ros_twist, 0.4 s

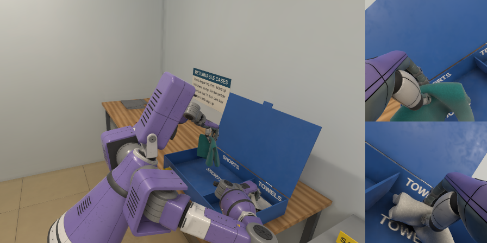R 595 -117 67, 52 1 -86, 86 0 52, 4, tips 11 40 122, 22 57 126, 4 61 127, -13 55 123. L 536 151 253, 15 0 -99, -99 1 -15, 5, tips 10 -38 123, 20 -57 125, 3 -59 126, -13 -53 122. Base. Camera -162 -718 789, 47 80 -37, 87 -48 6

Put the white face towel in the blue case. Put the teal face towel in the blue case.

right_twist: {linear: {x: -0.047, y: 0.000, z: -0.046}, angular: {x: -0.01, y: -0.01, z: 0.00}}
right_gripper: {position: 0.000}
right_thumb: {thumb_x: 0.000, thumb_y: 0.000, thumb_z: 0.000}
right_index: {index_x: 0.000, index_y: 0.000, index_z: 0.000}
right_middle: {middle_x: 0.000, middle_y: 0.000, middle_z: 0.000}
right_ring: {ring_x: 0.000, ring_y: 0.000, ring_z: 0.000}
left_twist: {linear: {x: 0.000, y: 0.000, z: 0.000}, angular: {x: 0.00, y: 0.00, z: 0.00}}
left_gripper: {position: 0.000}
left_thumb: {thumb_x: 0.000, thumb_y: 0.000, thumb_z: 0.000}
left_index: {index_x: 0.000, index_y: 0.000, index_z: 0.000}
left_middle: {middle_x: 0.000, middle_y: 0.000, middle_z: 0.000}
left_ring: {ring_x: 0.000, ring_y: 0.000, ring_z: 0.000}
cmd_vel: {linear: {x: 0.000, y: 0.000}, angular: {z: 0.000}}
